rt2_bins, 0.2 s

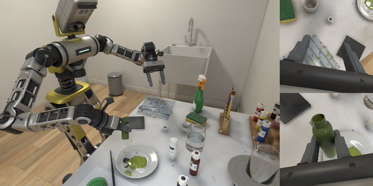R 488 -217 97, 40 64 -66, 91 -18 38, 29. L 520 77 203, 43 -44 -79, -70 -71 1, 63. Camera 804 -710 556, -40 80 -44, 90 44 -2

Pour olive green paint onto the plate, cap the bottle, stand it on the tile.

0 113 140 124 119 130 134 210 141 107 100 132 132 139 116
